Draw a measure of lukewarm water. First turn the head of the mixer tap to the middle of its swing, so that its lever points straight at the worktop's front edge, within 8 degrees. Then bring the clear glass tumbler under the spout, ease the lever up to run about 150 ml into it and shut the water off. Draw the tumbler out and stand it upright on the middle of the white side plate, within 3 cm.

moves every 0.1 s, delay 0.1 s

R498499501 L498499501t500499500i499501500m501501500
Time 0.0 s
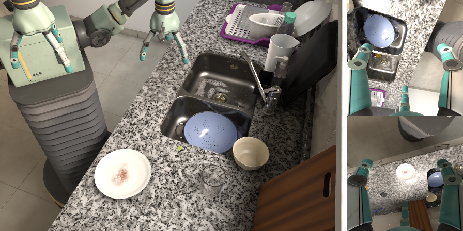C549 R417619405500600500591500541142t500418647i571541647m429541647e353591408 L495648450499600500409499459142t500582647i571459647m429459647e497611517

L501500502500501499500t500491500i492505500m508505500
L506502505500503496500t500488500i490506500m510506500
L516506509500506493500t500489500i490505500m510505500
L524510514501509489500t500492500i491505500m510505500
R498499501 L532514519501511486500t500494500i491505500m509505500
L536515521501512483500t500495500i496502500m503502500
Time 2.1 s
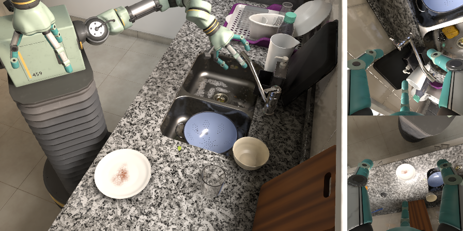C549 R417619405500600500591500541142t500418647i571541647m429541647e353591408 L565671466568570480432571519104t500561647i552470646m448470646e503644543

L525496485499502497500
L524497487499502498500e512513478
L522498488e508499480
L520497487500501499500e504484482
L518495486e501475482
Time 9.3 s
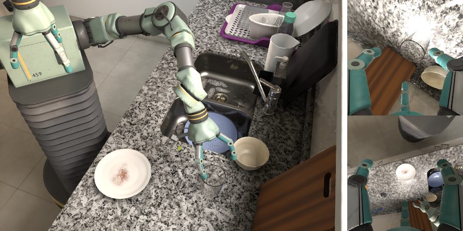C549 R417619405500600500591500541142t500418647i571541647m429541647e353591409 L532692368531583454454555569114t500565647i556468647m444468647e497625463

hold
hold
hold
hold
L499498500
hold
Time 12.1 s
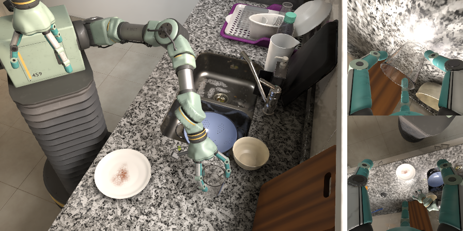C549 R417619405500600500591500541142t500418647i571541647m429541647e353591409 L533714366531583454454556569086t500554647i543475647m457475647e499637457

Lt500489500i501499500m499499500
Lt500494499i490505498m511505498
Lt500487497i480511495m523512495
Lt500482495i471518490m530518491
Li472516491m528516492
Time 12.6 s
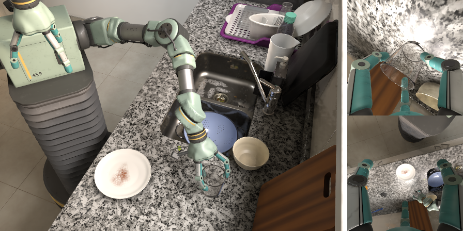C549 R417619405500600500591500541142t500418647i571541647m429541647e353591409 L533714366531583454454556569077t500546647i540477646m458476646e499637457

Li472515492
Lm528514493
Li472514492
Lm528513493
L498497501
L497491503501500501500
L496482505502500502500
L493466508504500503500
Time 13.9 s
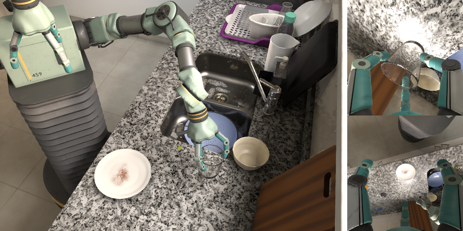C549 R417619405500600500591500541142t500418647i571541647m429541647e353590409 L531696377527589463448545572074t500544646i540479646m460478646e498625464

L510498564501487501500
L510500565500487500500e511494550
L509500565500487500500e510498551
L508500564500487500500e509501551
L509500564501487500500t500484497m530510492
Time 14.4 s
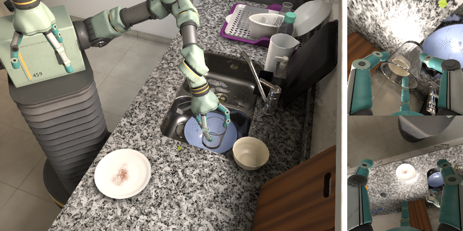C549 R417619405500600500591500541142t500418647i571541647m429541647e353591409 L536695408533590470433544559074t500543646i540478646m459478646e504619492

L509500564501487500500
L510500565501487500500
L510500565500487500500t500485497i471510492m530510492
L510500565500486500500
L510500564501486500500
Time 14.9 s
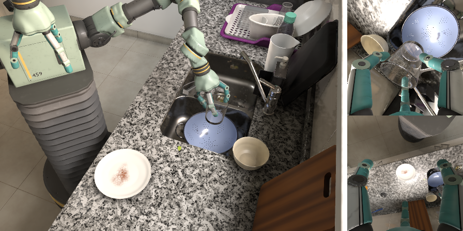C549 R417619405500600500591500541142t500418647i571541647m429541647e353591408 L541696434537590476423544547074t500543646i540478646m460477646e505621512

L510500564501486500500
L510500564501487500500m529509492
L510499565501487500500
L510499566501486499500
L511499566501486499500
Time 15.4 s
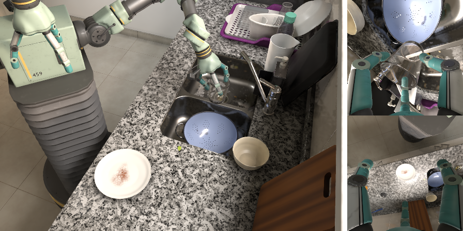C549 R417619405500600500591500541142t500418647i571541647m429541647e353591408 L546698462541590484415544531074t500543646i540478646m460477646e501625534

L511500566501486499500
L511500566501487500500
L510501565501487500500t500487497i470510492m530509492
L513506563500487500500
L515514558500488500500e489506519
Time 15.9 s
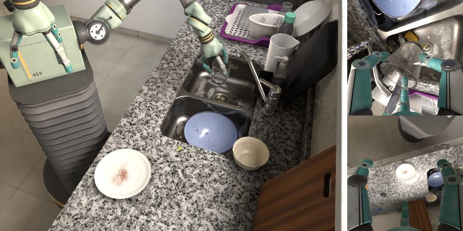C549 R417619405500600500591500541142t500418647i571541647m429541647e353591408 L552699491543590493411544513074t500543646i540478646m460477646e490621549

L520527548500490500500e501517512
L523539535501493500500
L525550520
L525554509i469509492
L524556502
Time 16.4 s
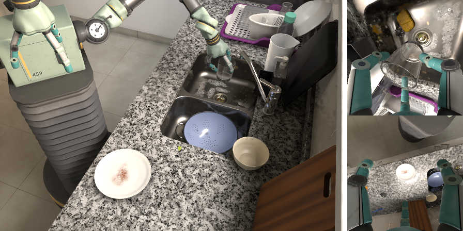C549 R417619406500600500591500541142t500418647i571541647m429541647e353591408 L562715509543590499410543502074t500543646i540478646m460477646e490627554

L524556500500500499500
L522554500t500488498m530508492
L521549500i469509492
L516538500
L511526500
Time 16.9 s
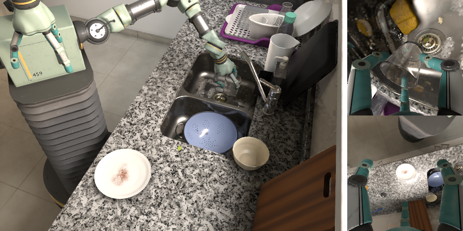C549 R417619405500600500591500541142t500418647i571541647m429541647e353591408 L573740509543590499410543502074t500542646i540477646m460476646e501644546

L505512500t500489498
hold
Li469508492
hold
Lm530508492
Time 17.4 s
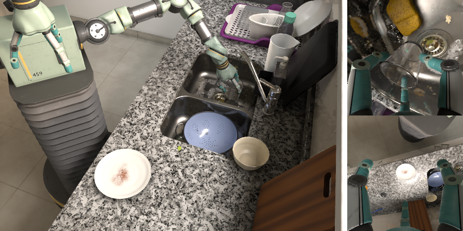C549 R417619405500600500591500541142t500418647i571541647m429541647e353591408 L575746509544590499410544502074t500542646i540477646m460476646e504650544

L498498500
L498503500t500490498
L498508500
L498513500
L498514499
L498512495i468508492m531507492
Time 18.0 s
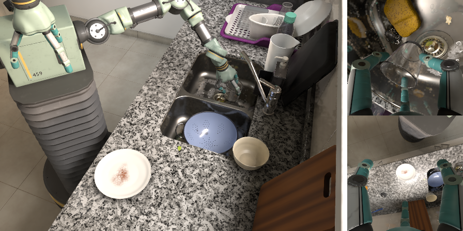C549 R417619405500600500591500541142t500418647i571541647m429541647e353591408 L575749508544590499410544502074t500542646i540477646m460476646e505652543

L497508492
L497504489
L497502489
L497502491t500491498i468507491
L497503494
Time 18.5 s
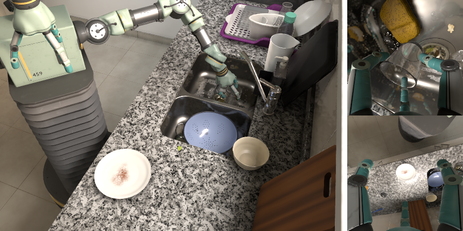C549 R417619405500600500591500541142t500418647i571541647m429541647e353591408 L575754505544590499410544502074t500542646i540477646m460476646e506655541

L498501498
hold
hold
L499500500t500496499i484505497m515505497
Lt500501500i500500501m500500501
Lt500502500i501499500m499499500
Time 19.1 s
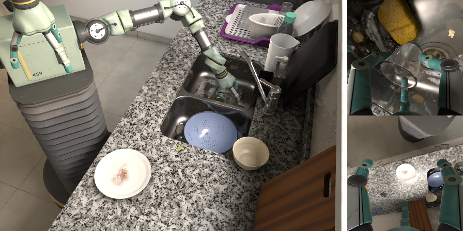C549 R417619405500600500591500541142t500418647i571541647m429541647e353591408 L575755503544590499410544502074t500542646i541476646m460476646e507657540

Lt500503500i502499500m498499500
Lt500504500i503498500m498498500
Lt500510500i506496500m494497500
Lt500511501i506497500m493496500
Li504498500m496498500
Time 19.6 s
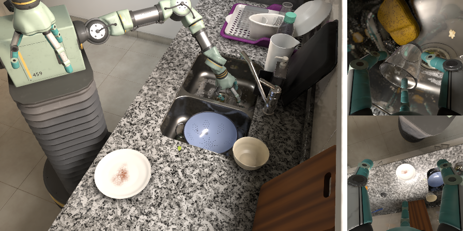C549 R417619405500600500591500541142t500418647i571541647m429541647e353591408 L575755503544590499410544502088t500550646i546473647m455473647e507657540

Lm498500500
hold
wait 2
L499491501t500505500i504498500m496498500
L499481501
L500465501
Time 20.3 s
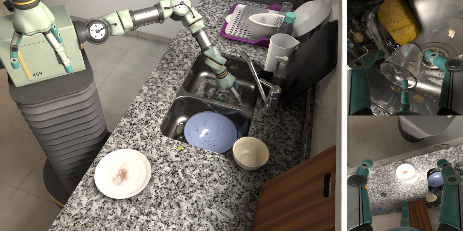C549 R417619405500600500591500541142t500418647i571541647m429541647e353591408 L575754503544590499410544502099t500558647i550471647m450471647e507657540

L500453501t500493500i497502500m504502500e492481512
L494444501t500485500i491506500m510506500e488477517
L487440501i490506500e485471518
L477439501t500493500i490506500m510506500e482466518
L471441500i490506500m510506500
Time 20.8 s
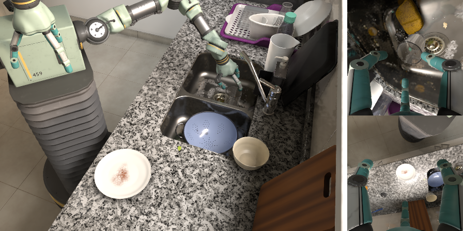C549 R417619405500600500591500541142t500418647i571541647m429541647e353591408 L573732504544590499410544502081t500546647i543475647m457475647e502647546

L468443495t500491500i490506500m510506500
L468444489500501499500t500488500i489506500m511506500
L470445482500502499500t500488500i489506500m511506500
L473447475500503498500t500491500i493504500m507504500
L479449467500504498500t500495498i494503498m506503498e496483494
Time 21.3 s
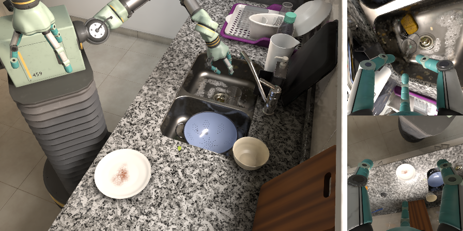C549 R417619405500600500591500541142t500418647i571541647m429541647e353591409 L560707499545589498411545504050t500534647i528484647m472484647e493630552

L486453461500504497500t500496500i497502500m503502500e503489488
L501459457499504496500t500497499i497502499m503502499e512497481
L516467455499504494500t500494499i493504498m507504498
L532476457499505494500t500499500i499500500m501500500
L543485459499504494500t500497500i495503499m505502499
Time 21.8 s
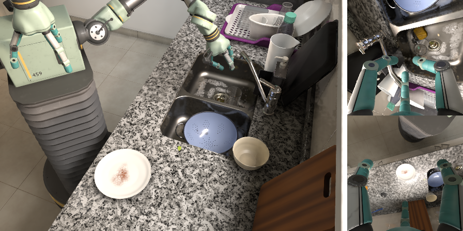C549 R417619405500600500591500541142t500418647i571541647m429541647e353591409 L559689481551586495414551509034t500526646i521488645m479488645e494625546

L549490463499504494500t500502501i502499501m498498501
L549494466499503493500t500500501i502499501m498499501
L544498472499503494500
L538502478
L530504485499502497500
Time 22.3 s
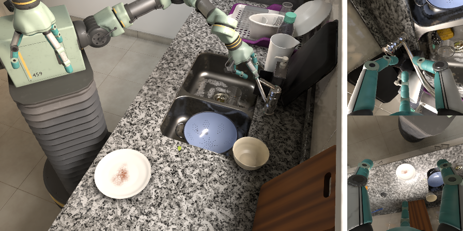C549 R417619405500600500591500541142t500418647i571541647m429541647e353591409 L580687465557582492419557513037t500527647i523487646m477487646e505631529

L523504490
L517504493
L513503495
L508502497
hold
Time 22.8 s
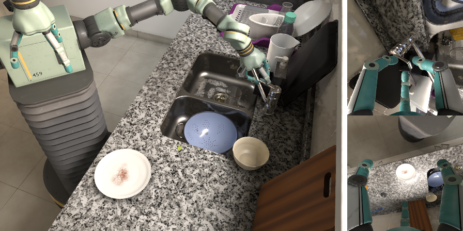C549 R417619405500600500591500541142t500418647i571541647m429541647e353591409 L590689461558581491420559513037t500527647i523487647m477487646e508633519

hold
Lt500495500i497502500m503502500
Lt500494500i496502500m504502500
Lt500494500i496502500m504502500
Lt500494500i496502500m504502500
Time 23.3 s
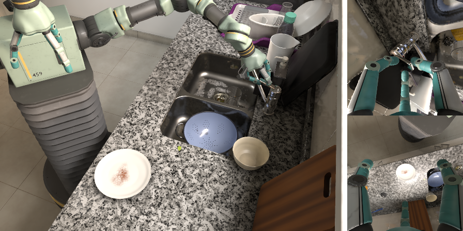C549 R417619405500600500591500541142t500418647i571541647m429541647e353591408 L591690460558581490420559513030t500522647i520488647m480488646e509633518

Lt500499500i496502500m504502500
Li496503500m504503500
Li496503500m504503500
Li496503500m504503500
Li495502500m504502500
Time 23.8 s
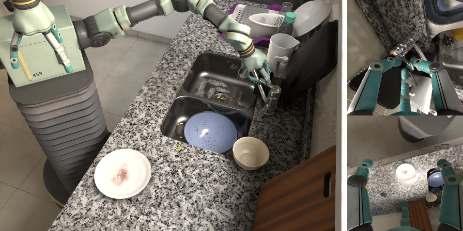C549 R417619405500600500591500541142t500418647i571541647m429541647e353591409 L591690460558581490420559513021t500521647i515492647m485491647e509633518

Li495502500m504502500
Li500500499m505502500
Lm505503500
Lm505503500
L498498501t500495498i493503498m503502498
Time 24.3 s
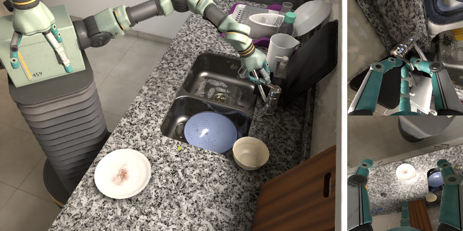C549 R417619405500600500591500541142t500418647i571541647m429541647e353591408 L591690460558581490420559513016t500521647i514492646m490494647e509633518

Lt500491497i489506496m507505495
Lt500493497i493504497m503503496
Lt500493497i496505498m504504497
L498498501t500493497i496505497m505504497
Lt500492497i495506497m506505497
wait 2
L498496500i496505497
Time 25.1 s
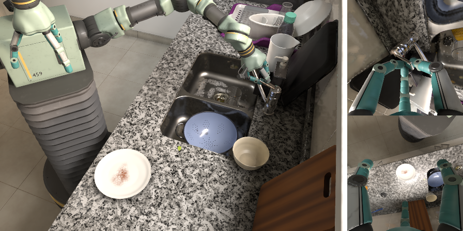C549 R417619405500600500591500541142t500418647i571541647m429541647e353591408 L591690460558581490421559513009t500520647i507493645m493495645e509633518

L499495499
L500493498
L500492498
L500492498t500491496i495505497m507505495
L500493499t500490496i494505497m509506494
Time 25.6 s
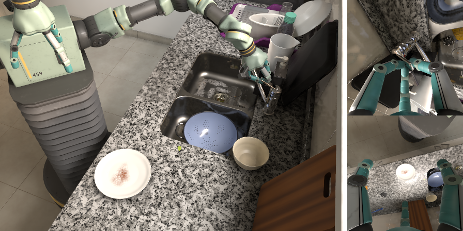C549 R417619406500600500591500541142t500418647i571541647m429541647e353591408 L592688460558581491420559513008t500519647i506495644m493495646e509632517

Lm510506493
hold
hold
hold
hold
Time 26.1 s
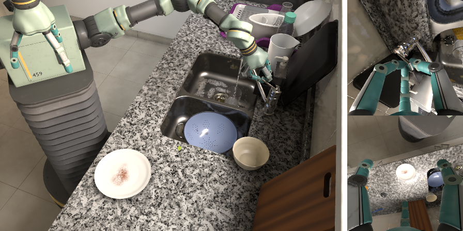C549 R417619405500600500591500541142t500418647i571541647m429541647e353591408 L592687460558581491420559513006t500518646i506495644m493496645e509632516

hold
hold
hold
hold
hold
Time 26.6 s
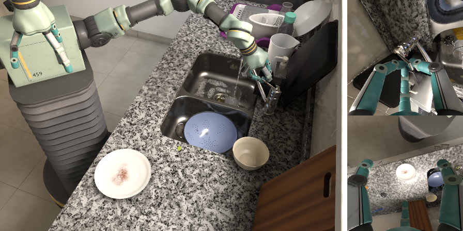C549 R417619405500600500591500541142t500418647i571541647m429541647e353591408 L592687460558581491420559513006t500518646i506495644m493496645e509632516

Li494503496
hold
Li493505496
L498497500
hold
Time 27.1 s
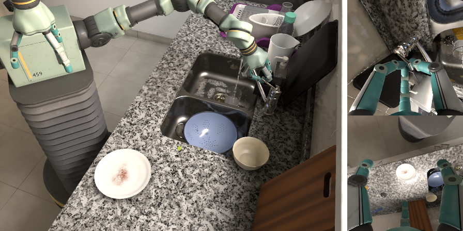C549 R417619405500600500591500541142t500418647i571541647m429541647e353591408 L592687460558581491420559513006t500518646i505495644m493495645e509632516

Li494505496m509506494
hold
hold
hold
hold
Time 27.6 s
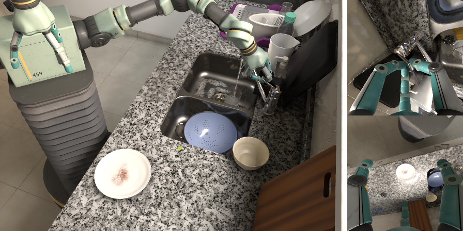C549 R417619405500600500591500541142t500418647i571541647m429541647e353591408 L592687459558581491420559513006t500518646i505495644m493496645e509632516

hold
hold
hold
hold
hold
